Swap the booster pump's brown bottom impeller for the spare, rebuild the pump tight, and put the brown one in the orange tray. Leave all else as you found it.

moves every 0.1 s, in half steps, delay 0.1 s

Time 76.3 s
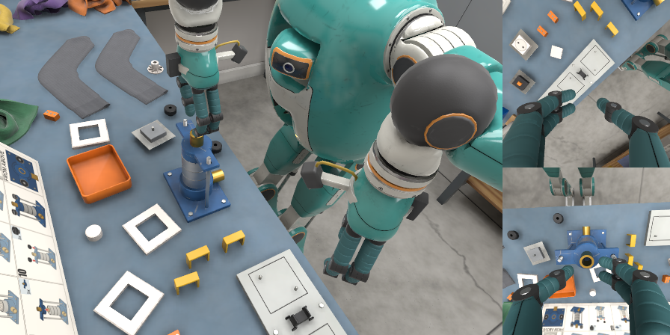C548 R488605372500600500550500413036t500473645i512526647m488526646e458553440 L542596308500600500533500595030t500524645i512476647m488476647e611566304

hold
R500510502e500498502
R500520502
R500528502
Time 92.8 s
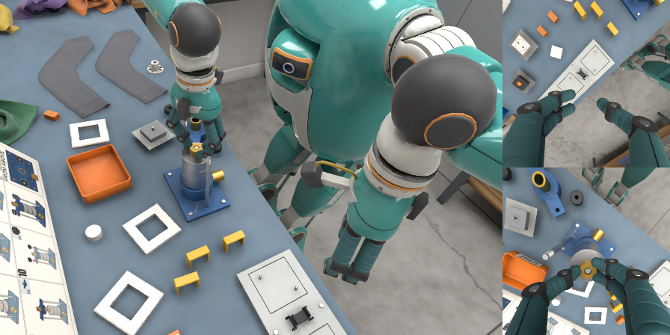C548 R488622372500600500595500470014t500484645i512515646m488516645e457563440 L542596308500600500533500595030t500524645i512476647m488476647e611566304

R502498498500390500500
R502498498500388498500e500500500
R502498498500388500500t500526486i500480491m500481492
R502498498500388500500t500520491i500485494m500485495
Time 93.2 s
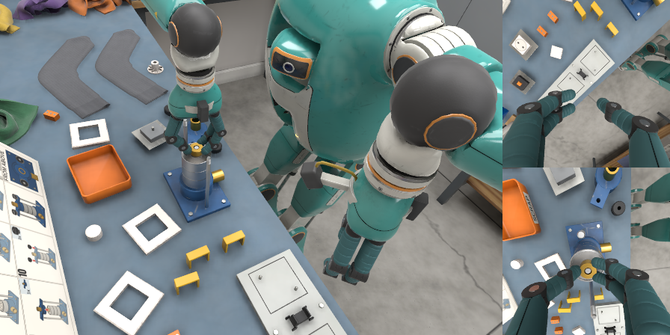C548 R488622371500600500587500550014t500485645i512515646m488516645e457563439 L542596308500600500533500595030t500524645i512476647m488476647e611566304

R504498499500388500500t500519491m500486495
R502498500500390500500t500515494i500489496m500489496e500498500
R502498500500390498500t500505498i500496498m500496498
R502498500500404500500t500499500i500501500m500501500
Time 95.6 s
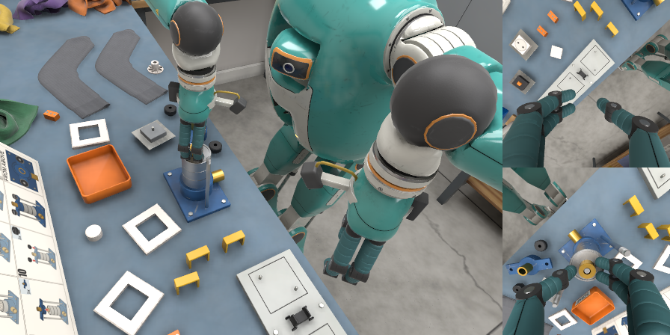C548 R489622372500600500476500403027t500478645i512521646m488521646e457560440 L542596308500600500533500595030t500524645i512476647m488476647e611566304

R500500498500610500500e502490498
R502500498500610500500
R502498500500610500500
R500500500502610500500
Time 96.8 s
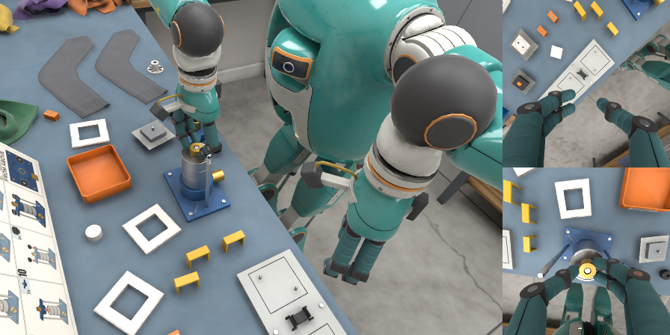C548 R489622371500600500434500575019t500482645i512517647m488518646e458557439 L542596308500600500533500595030t500524645i512476647m488476647e611566304

Rt500524488i500482492m500482493
R500500500500492500500t500532482i500474488m500475489
R500500502500454500500t500530482e500496502
R500498502500412500500t500530482m500476489
R500498502500392500500t500530483m500477490
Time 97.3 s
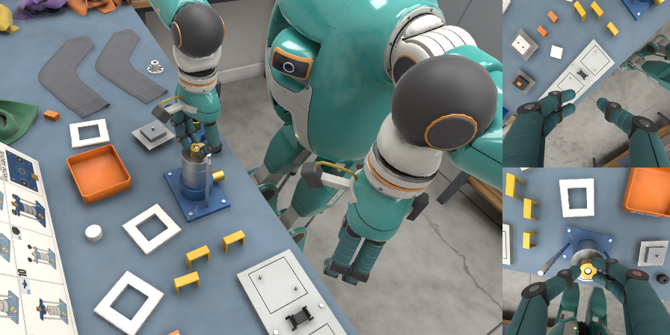C548 R489622371500600500424500564014t500485644i512515646m488515645e458556439 L542596308500600500533500595030t500524645i512476647m488476647e611566304

R500498502500390498500t500529483
R498498502500390498500e496506501
R498498502498388500500
R498498502498388500500
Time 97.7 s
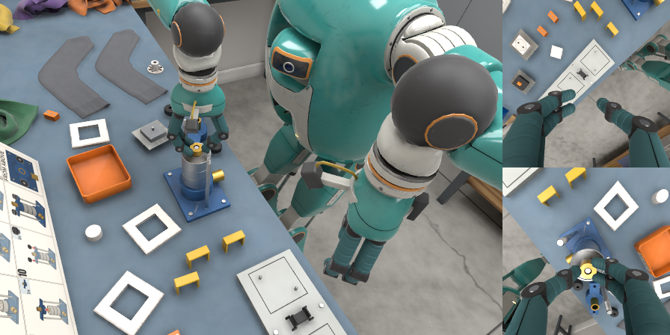C548 R489622372500600500401500488014t500485644i512515646m488515645e458558439 L542596308500600500533500595030t500524645i512476647m488476647e611566304

R498498500500390500500e500504502
R498498500500390500500
R498498500500390500500
R498498500500388498500
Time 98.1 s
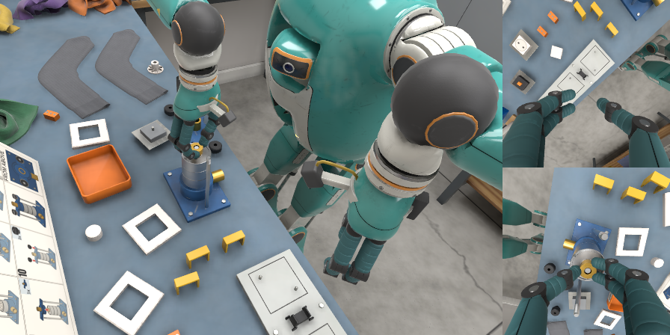C548 R489622372500600500442500418014t500485644i512515646m488515646e457560440 L542596308500600500533500595030t500524645i512476647m488476647e611566304

R498498498500388498500t500528484i500477489m500478490e500502500
R498498498500390500500
R498498498500390500500
R500498498500390500500
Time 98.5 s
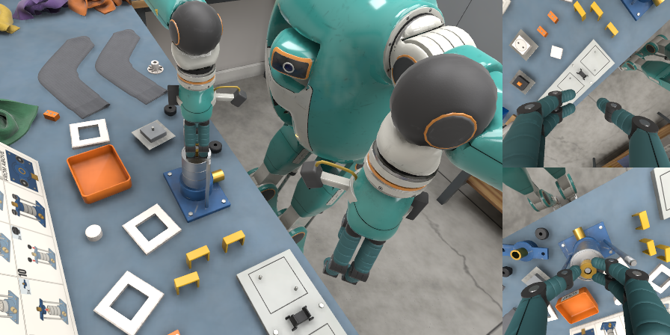C548 R488622372500600500522500402014t500484644i512515646m488515646e457561440 L542596308500600500533500595030t500524645i512476647m488476647e611566304

R500498498500388500500e502500498
R500498498500388500500
R501498496500388500500
R500498498500390500500
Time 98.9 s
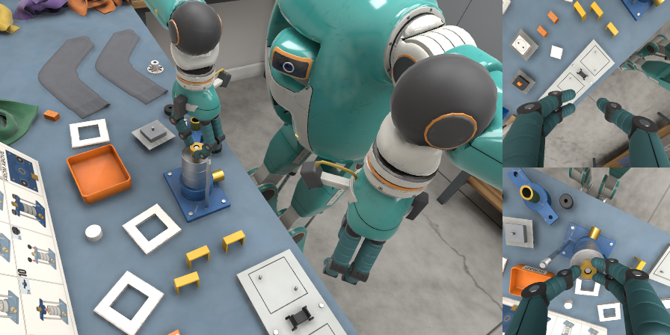C548 R488622372500600500587500451014t500485644i512515646m488515646e457562440 L542596308500600500533500595030t500524645i512476647m488476647e611565304

R502498498500390500500e501498496
R502498498500388500500
R502498498500388500500
R502498498500388500500
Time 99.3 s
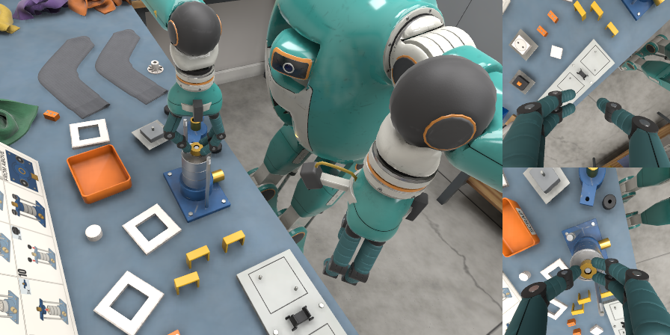C548 R488622372500600500595500531014t500485644i512515646m488515646e457563440 L542596308500600500533500595030t500524645i512476647m488476647e611566304

R502498498500390500500e503496496
R502498500500390500500
R502498500500388500500t500522489i500482493m500483493
R502498500500390500500t500508497i500494498m500494498
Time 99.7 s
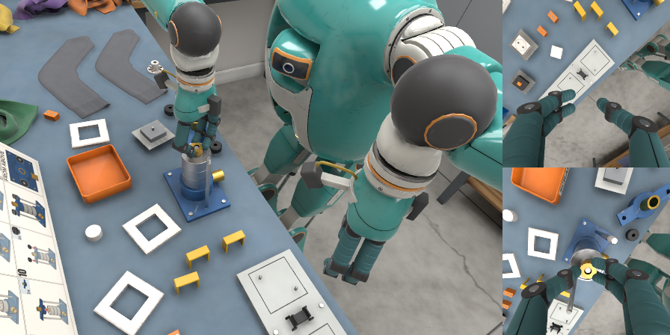C548 R488622371500600500540500591014t500485644i512515646m488515646e457564439 L542596308500600500533500595030t500524645i512476647m488476647e611566304

R502498500500404500500t500499500i500501500m500501500e500498500
R500498502500480500500t500498500i500502500m500502500
R500500500500562500500t500497500i500503500m500503500
R498500500500600502500
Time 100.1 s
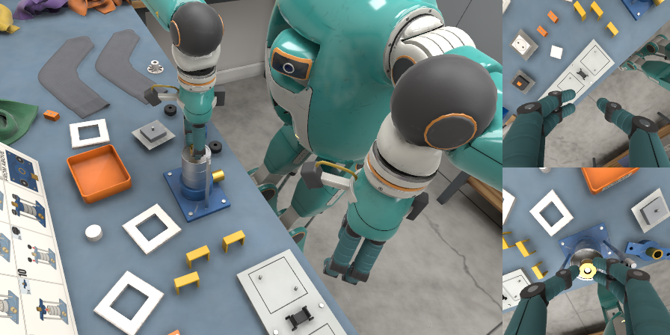C548 R489622371500600500487500599019t500482645i512517646m488517646e457564439 L542596308500600500533500595030t500524645i512476647m488476647e611566304

R498500502500608502500
R500500502500608500500e500492502
R500500502500610500500t500498500i500501500m500501500
R498500500500608500500
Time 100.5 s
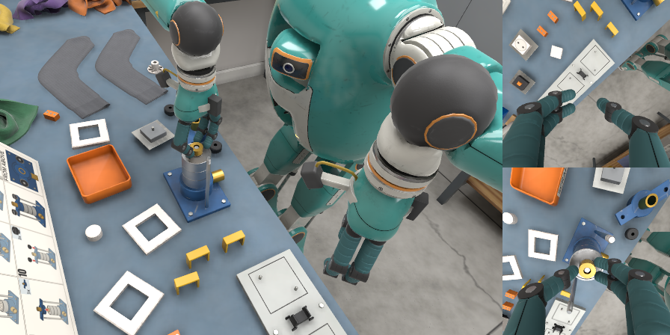C548 R488622372500600500560500580022t500480645i512519646m488519646e457564439 L542596308500600500533500595030t500524645i512476647m488476647e611566304

R500502500500608500500i500501500m500502500
R500500502500608500500i500501500
R500500502500608500500t500499500i500501500e500490502
R500500502500608500500
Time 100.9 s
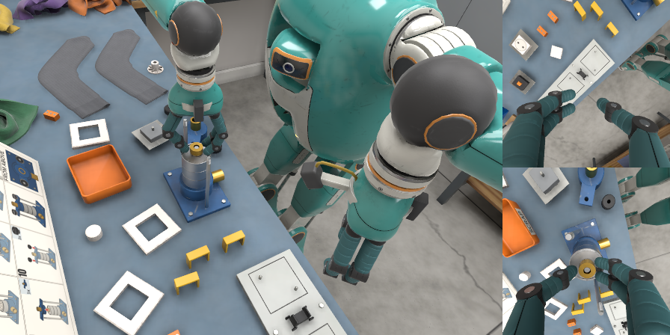C548 R488622372500600500599500510025t500478645i512520646m488521646e457563440 L542596308500600500533500595030t500524645i512476647m488476647e611566304

R500498502500608500500
R502500500500608500500
R500500500500608500500
R502500500502608500500e502490498
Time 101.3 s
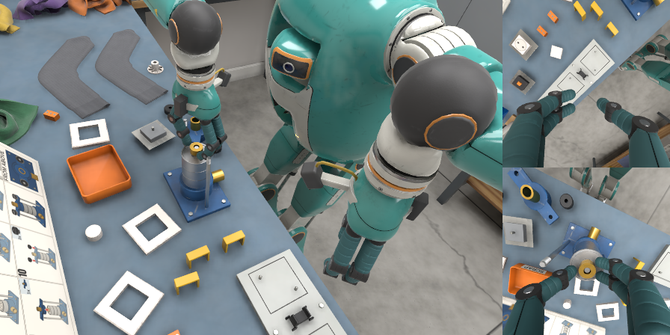C548 R488622372500600500576500435027t500478645i512521646m488521646e457562440 L542596308500600500533500595030t500524645i512476647m488476647e611566304

R502500500502608500500t500500501m500501501
R502498500500608500500
R500502500500608500500
R500500500500608502500e500492500
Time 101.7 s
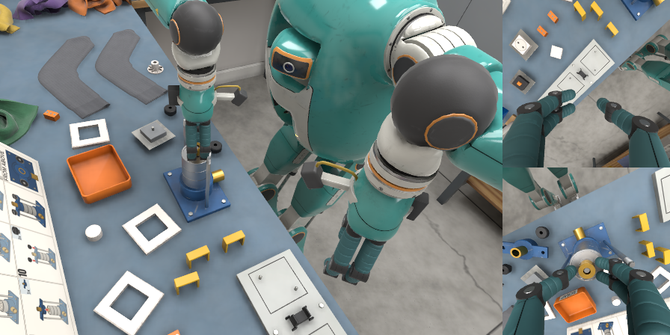C548 R489622372500600500505500400027t500478646i512521646m488522647e457561440 L542596308500600500533500595030t500524645i512476647m488476647e611566304

R500500500500608502500
R502500500500608500500
R502500498500608500500e502490500
R500500498500608500500
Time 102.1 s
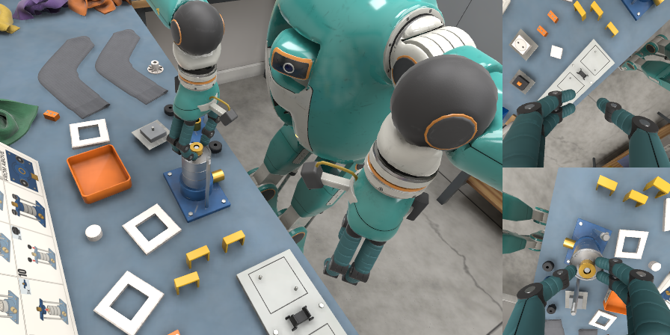C548 R489622372500600500431500428027t500478646i512521646m488522647e457560440 L542596308500600500533500595030t500524645i512476647m488476647e611566304

R500498498500610500500t500505500i500497501m500495500
R500500500500608500500t500506500i500496501m500494500
R500500500500600500500t500506500i500495500e502488500
R500500500500562500500t500504499i500497499m500497499
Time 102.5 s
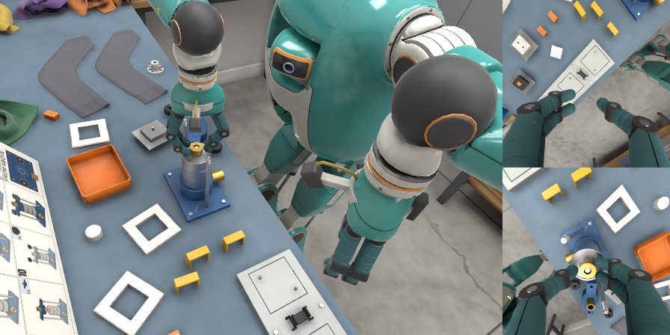C548 R489622372500600500400500501021t500481646i512519647m488519647e458558440 L542596308500600500533500595030t500524645i512476647m488476647e611566304

R498500498500522500500t500514494i500490496m500490496
Rt500524488i500482493m500483493
Rt500523488i500483493m500483493
R498498500500492502500t500524488i500482493m500483493
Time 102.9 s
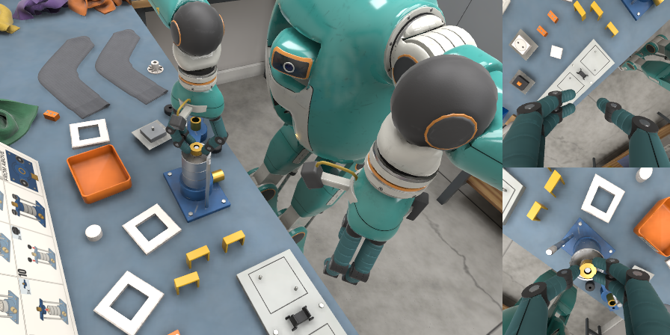C548 R489622372500600500404500529016t500484645i512516646m488516646e458557439 L542596308500600500533500595030t500524645i512476647m488476647e611566304

R498498500500456500500t500523489
R498498500500416500500
R498498502498396500500
R498498500498392500500e498504502
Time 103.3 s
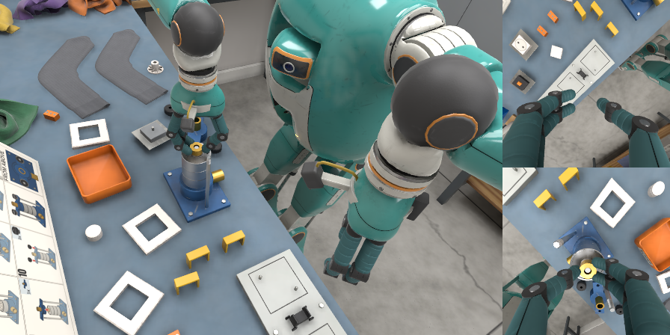C548 R489622372500600500400500498015t500484645i512516646m488515646e458558439 L542596308500600500533500595030t500524645i512476647m488476647e611566304

R498498500500392500500
R498498500500392500500i500483493
R498496500500392500500m500484494
R498496500500394500500e500500500
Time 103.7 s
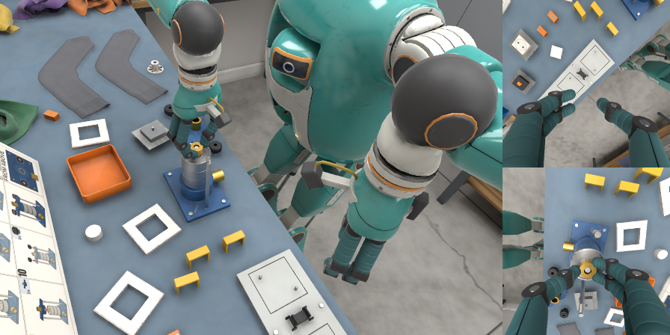C548 R489622372500600500432500427015t500484645i512516646m488515646e457560440 L542596308500600500533500595030t500524645i512476647m488476647e611566304

R498494498500394500500
R498494498500394500500
R500492498500394498500
R500492498500394498500t500521490i500484494m500485494e500498498
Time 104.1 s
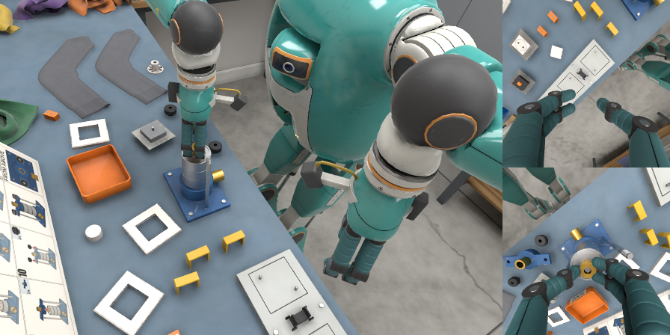C548 R488622372500600500506500400015t500484645i512516646m488515646e457561440 L542596308500600500533500595030t500524645i512476647m488476647e611566304

R500492498500394500500e500496498
R500492498498394500500e500500498
R500492498500394500500i500485494m500486495e502500500
R500492498500394500500t500520491e502500498
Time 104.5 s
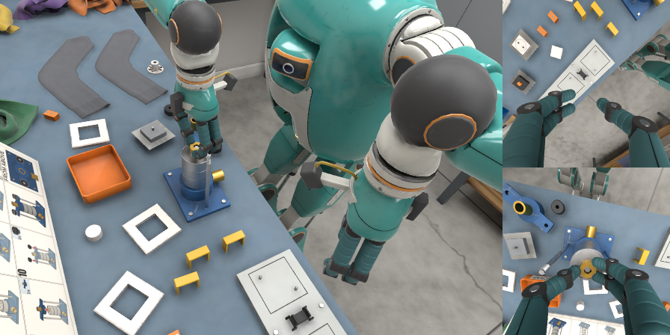C548 R488621372500600500575500434015t500484645i512516646m488515646e457562440 L542596308500600500533500595030t500524645i512476647m488476647e611566304

R502494498500394500500e502500498
R502500500500402500500t500519491m500487494
R500502500500438500500t500518492m500487495
Ri500486495
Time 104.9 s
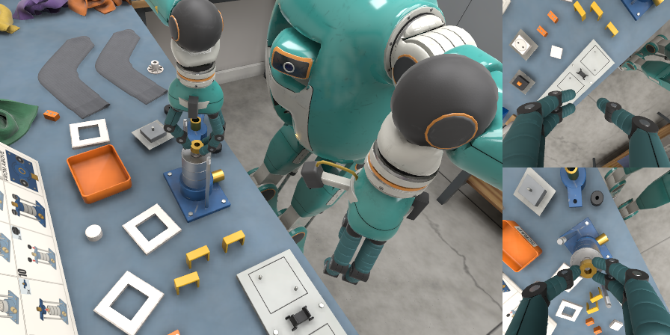C548 R488620372500600500600500506015t500484645i512516647m488516646e457562440 L542596308500600500533500595030t500524645i512476647m488476647e611566304

R500500500500496500500i500486494
hold
hold
R500484500
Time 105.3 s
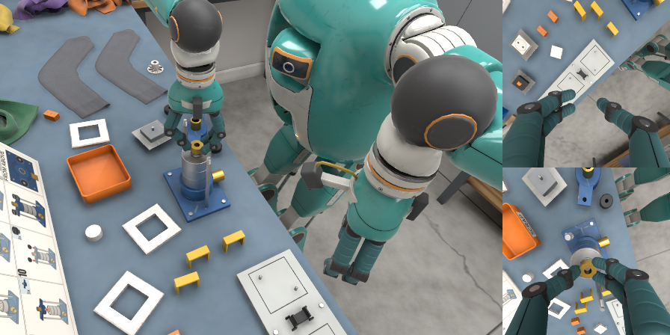C548 R488620372500600500599500516015t500484645i512516646m488516646e457562440 L542596308500600500533500595030t500524645i512476647m488476647e611566304

R500466500t500519491i500485494m500486494
R500450500
R500444502502504500500
R504452503502514500500t500520491i500484494
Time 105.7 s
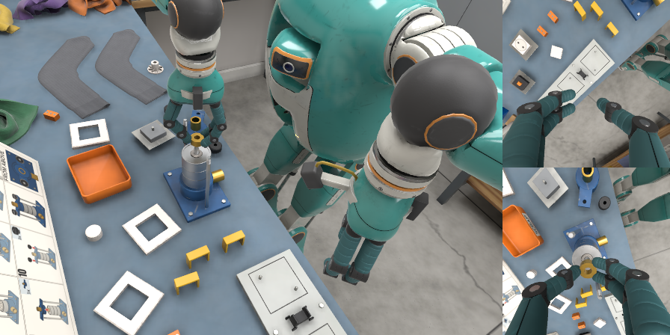C548 R488614372500600500599500516015t500484645i512516646m488515646e457559440 L542596308500600500533500595030t500524645i512476647m488476647e611566304

R509470507500524500500m500485494
R514492512500532500500
R520512515500534500500e497496506
R526536520500536500500
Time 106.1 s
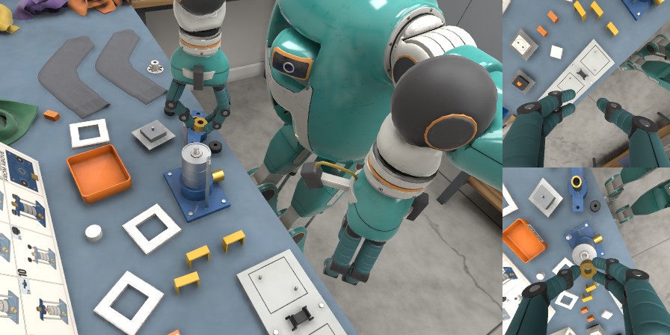C548 R490607373500600500600500500015t500484645i512516646m488515646e458555440 L542596308500600500533500595030t500524645i512476647m488476647e611566304

R529552522500536500500
R533568525500536500500
R535576527500536500500
R535584527500536498500
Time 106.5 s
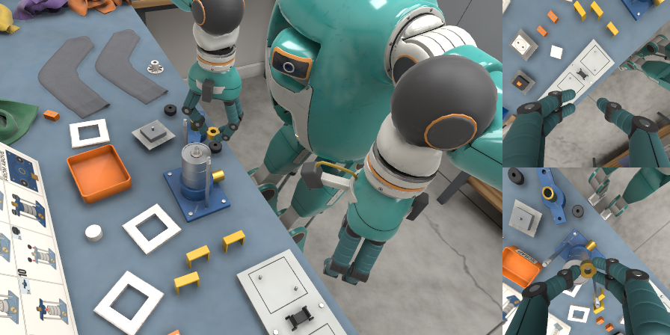C548 R496618378500600500596500473015t500484645i512516646m488515646e457559441 L542596308500600500533500595030t500524645i512476647m488476647e611566304

R533584527500536498500
R531584525500536500500
R526582520500536500500e505544495
R518574515500536500500
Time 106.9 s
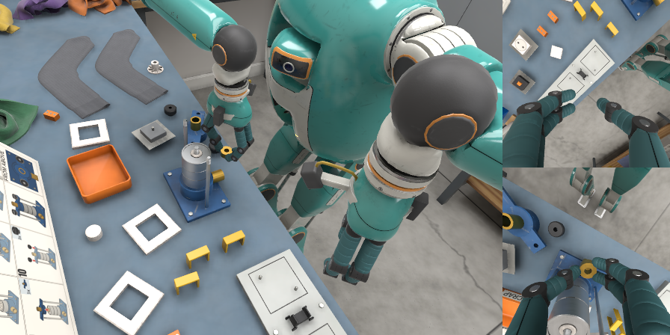C548 R504636383500600500585500448015t500484645i512516646m488515646e456570441 L542596308500600500533500595030t500524645i512476647m488476647e611566304

R511562510500534500500
R505548505500522500500
R502534500500510500500t500515494i500488496m500489496
R500520500500504500500t500505498i500496499m500496499
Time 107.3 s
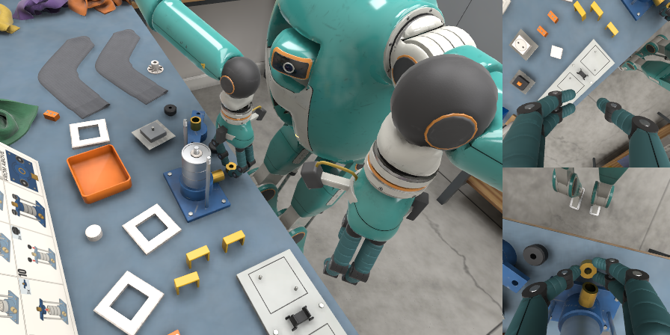C548 R507651386500600500571500429015t500484645i512516646m488515646e457579440 L542596308500600500533500595030t500524645i512476647m488476647e611566304

R500508500t500499500i500501500m500501500
Rt500498500i500502500m500502500
Rt500497500i500503500m500503500
Rt500497500i500503500m500503500
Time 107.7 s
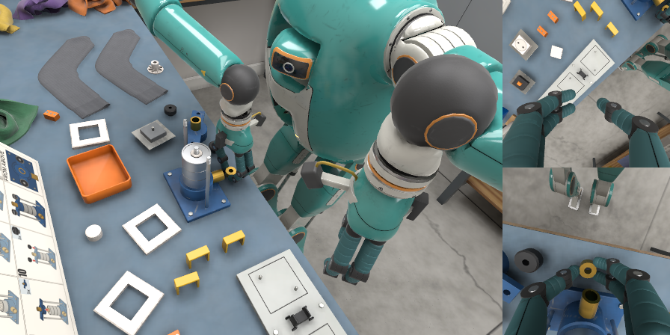C548 R507653386500600500570500428019t500482645i512518647m488517647e458580440 L542596308500600500533500595030t500524645i512476647m488476647e611566304

Rm500503500
R500498500t500498500
R498486500t500498500
R498468500t500496500i500503500m500504500
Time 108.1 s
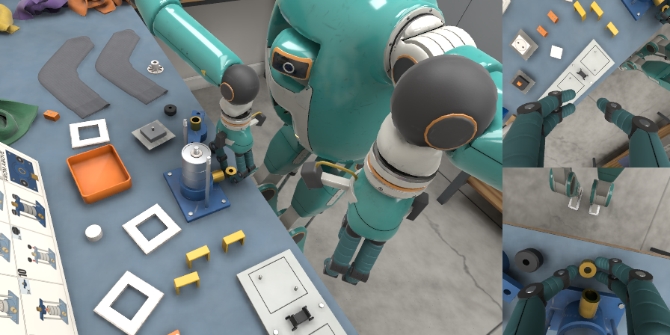C548 R507653386500600500570500428025t500479645i512521647m488520647e458580440 L542596308500600500533500595030t500524645i512476647m488476647e611566304

R500446500500494500500t500488500i500511500m500512500
R500430500500488500500t500480500i500519500m500520500
R497414495500480500500t500482500i500518500m500518500
R491404493500472500500
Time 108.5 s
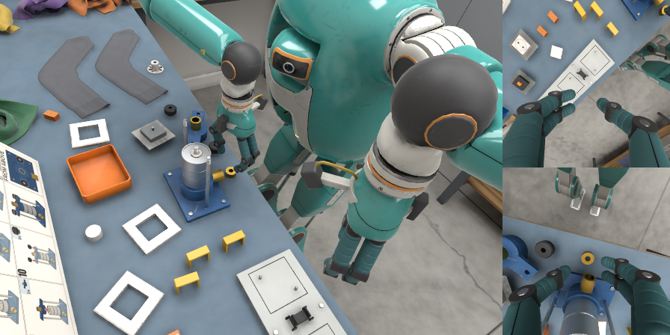C548 R506640385500600500574500433052t500465646i512533647m488534647e457574441 L542596308500600500533500595030t500524645i512476647m488476647e611566304

R485402490500470500500e497436504
R480406483500470500500
R469418473500470500500
R460432468502470500500
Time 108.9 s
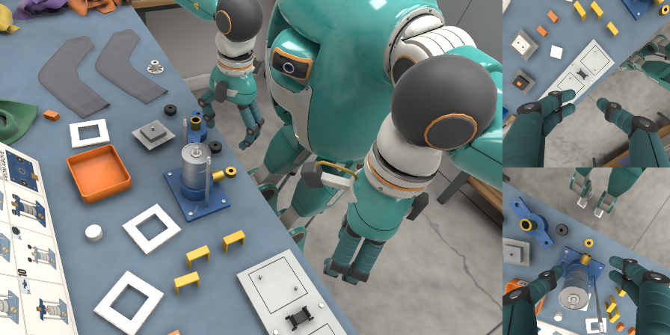C548 R503619382500600500587500451067t500457645i512541647m488541647e456561441 L542596308500600500533500595030t500524645i512476647m488476647e611566304

R451454463502470500500
R449476461500470500500
R458490466500474500500
R469494475500480502500
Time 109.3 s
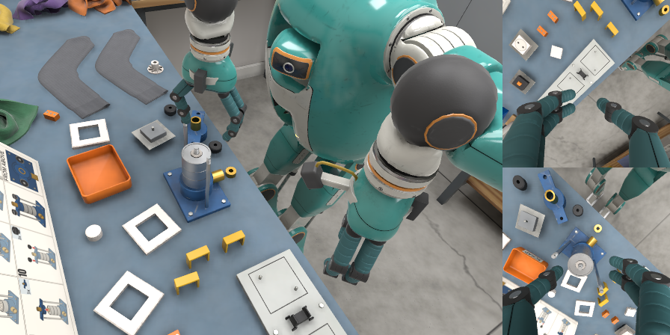C548 R492610375501600501596500472067t500457645i512541647m488542647e457557441 L542596308500600500533500595030t500524645i512476647m488476647e611566304

R482498485498488502500
R491500493
R496500497500500500500
hold
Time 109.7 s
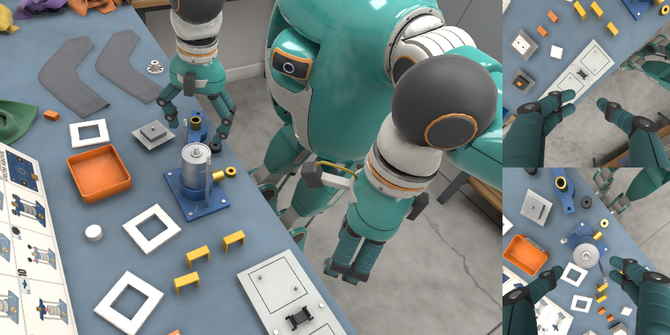C548 R488610372500600500598500479067t500457645i512541647m488542647e458557440 L542596308500600500533500595030t500524645i512476647m488476647e611566304

hold
R500514500
R500528500
R498546500
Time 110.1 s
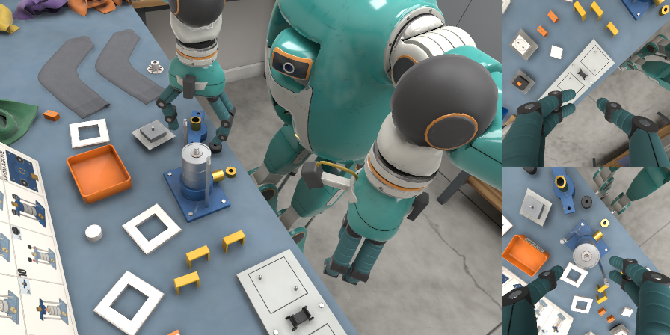C548 R489612372500600500598500479067t500457645i512541647m488542647e458557440 L542596308500600500533500595030t500524645i512476647m488476647e611566304

R498558502e496526501
R500570502e498532502
R500576500e498540500
R502574500e500540498
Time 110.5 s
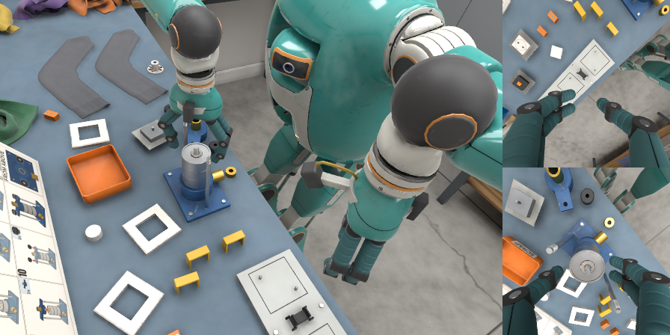C548 R488625372500600501598500479067t500457645i512541647m488542647e457564440 L542596308500600500533500595030t500524645i512476647m488476647e611566304

R500568500
R500548498
R500536500t500504500i500496500m500496500
R500520500t500503500i500499500m500499500
